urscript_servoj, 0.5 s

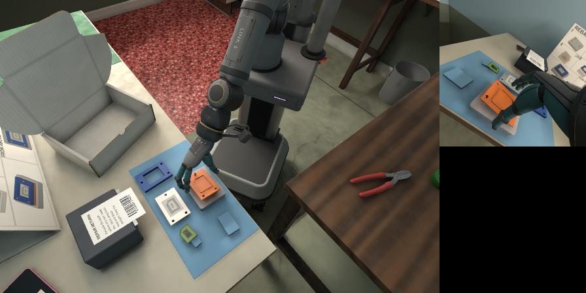R joints -18 29 -17 111 -61 5 101, 564 20 47, 14 20 -97, 86 -51 1, 77, tips 13 -6 104, 18 83 106, 3 84 105. Torso joints 506. Base. Camera 824 176 604, -54 -22 -81, -41 91 2
servoj([-0.3207, 0.5134, -0.2926, 1.9397, -1.0628, 0.0809, 1.7636])
rq_move(12)
set_thumb([0.013, -0.006, 0.104])
set_index([0.018, 0.083, 0.106])
set_middle([0.003, 0.084, 0.105])
set_torso([0.506])
set_base([0.000, 0.000, 0.0000])

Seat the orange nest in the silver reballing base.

servoj([-0.4319, 0.5742, -0.4018, 1.9234, -1.0713, 0.0547, 1.8321])
rq_move(43)
set_thumb([0.012, -0.002, 0.105])
set_index([0.018, 0.078, 0.106])
set_middle([0.004, 0.079, 0.105])
